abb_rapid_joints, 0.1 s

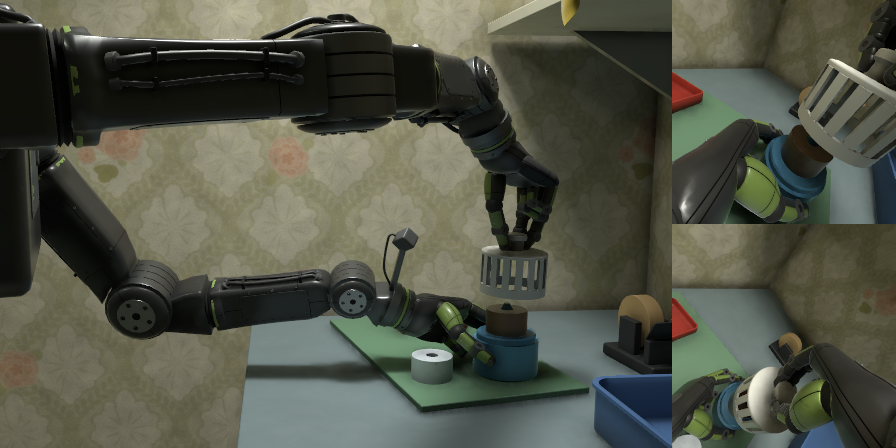R joints 94 -2 -93 39 -106 60 -146, 691 28 201, 1 -2 -100, 98 21 0, 15, tips 16 32 124, 24 61 125, 6 62 125, -10 43 56, -22 42 51. L joints 32 5 -27 70 1 -32 90, 686 46 43, 50 -71 -49, -81 -58 0, 81, tips 16 -1 125, 24 -97 126, 6 -96 125, -10 -42 56, -22 -42 51. Torso joints 392. Base. Camera 133 -764 344, 35 93 -13, 93 -36 0
T_ROB_R: MoveAbsJ [93.8,-2.4,-92.6,39.0,-106.2,59.6,-145.8], vmax, fine, tool0;
T_ROB_R: g_MoveTo 14.7;
T_ROB_R: Set_thumb [15.6,31.8,123.6];
T_ROB_R: Set_index [23.6,60.8,124.7];
T_ROB_R: Set_middle [6.0,62.3,125.3];
T_ROB_R: Set_ring [-10.3,42.5,56.0];
T_ROB_R: Set_little [-21.9,41.5,50.8];
T_ROB_L: MoveAbsJ [32.3,5.0,-26.8,69.6,1.0,-31.5,89.5], vmax, fine, tool0;
T_ROB_L: g_MoveTo 80.8;
T_ROB_L: Set_thumb [16.3,-0.6,124.6];
T_ROB_L: Set_index [24.2,-96.5,125.9];
T_ROB_L: Set_middle [6.2,-96.4,125.3];
T_ROB_L: Set_ring [-10.2,-42.5,55.9];
T_ROB_L: Set_little [-22.2,-42.3,50.9];
Set_torso [391.9];
Set_base [0.0,0.0,0.0];

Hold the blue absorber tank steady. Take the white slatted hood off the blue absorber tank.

T_ROB_R: MoveAbsJ [95.3,2.4,-92.3,42.9,-105.7,61.1,-145.6], vmax, fine, tool0;
T_ROB_R: g_MoveTo 0.4;
T_ROB_R: Set_thumb [16.6,54.3,115.1];
T_ROB_R: Set_index [21.6,50.3,120.7];
T_ROB_R: Set_middle [5.9,47.8,119.3];
T_ROB_R: Set_ring [-10.6,42.4,55.8];
T_ROB_R: Set_little [-21.4,41.3,51.0];
T_ROB_L: MoveAbsJ [32.2,5.0,-26.8,69.5,0.9,-31.5,89.5], vmax, fine, tool0;
T_ROB_L: g_MoveTo 81.5;
T_ROB_L: Set_thumb [16.3,1.4,124.6];
T_ROB_L: Set_index [24.2,-98.5,125.8];
T_ROB_L: Set_middle [6.1,-98.4,125.3];
T_ROB_L: Set_ring [-10.6,-42.0,56.6];
T_ROB_L: Set_little [-21.5,-41.5,51.5];
